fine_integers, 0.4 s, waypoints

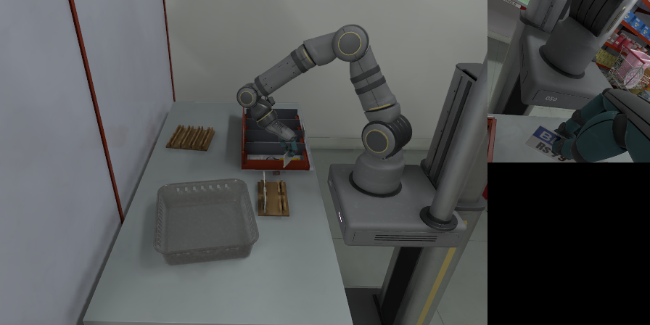R 307 -96 110, -20 -12 -97, -76 64 7, 0, tips 12 33 105, 20 42 106, 5 45 105. Base. Camera 432 897 731, 1 -83 -55, -100 -2 0
30692,-9637,11030,12340,-26328,412,0,1211,3269,10487,1970,4249,10558,530,4537,10495,0,0,0

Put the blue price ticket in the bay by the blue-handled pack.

28652,-14311,11808,4438,-28470,-514,0,1363,4068,10236,1944,4186,10471,491,4305,10397,7,6,-1
